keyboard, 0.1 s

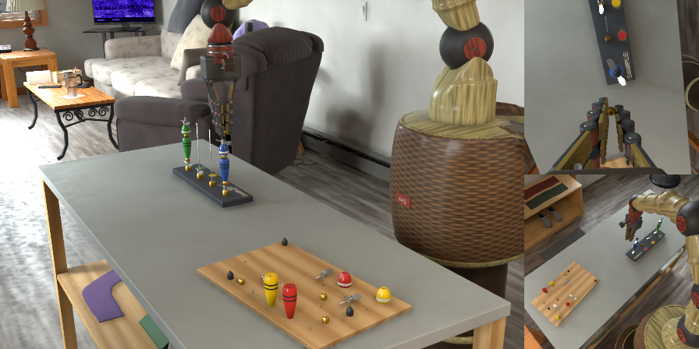R -106 409 1630, 1 100 -1, 94 0 33, 9. Base. Camera 628, -1 31 95, 100 3 0

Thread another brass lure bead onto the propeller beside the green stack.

> a9 r2 w22 q2 x9
